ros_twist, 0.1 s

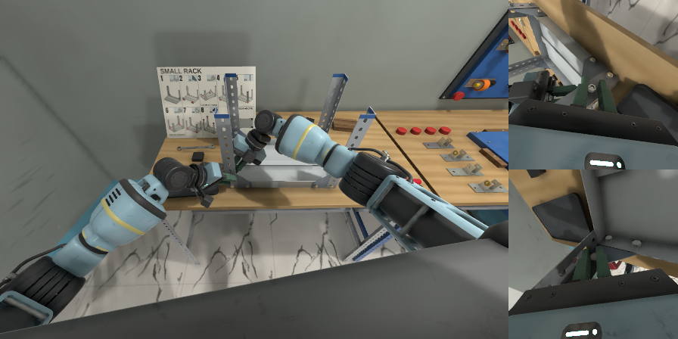R 578 -12 81, -13 62 -77, -14 -78 -61, 12. L 542 2 74, 33 -65 -68, 13 74 -65, 18. Base. Head -10 49. Camera 140 -13 577, 65 -11 -75, -17 -99 0

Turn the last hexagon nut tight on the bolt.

right_twist: {linear: {x: 0.000, y: 0.000, z: 0.000}, angular: {x: 0.00, y: 0.00, z: 0.00}}
right_gripper: {position: 0.000}
left_twist: {linear: {x: -0.005, y: -0.010, z: -0.004}, angular: {x: 0.69, y: -0.10, z: 0.00}}
left_gripper: {position: 0.000}
cmd_vel: {linear: {x: 0.000, y: 0.000}, angular: {z: 0.00}}
head: {pan: 0.00, tilt: 0.00}
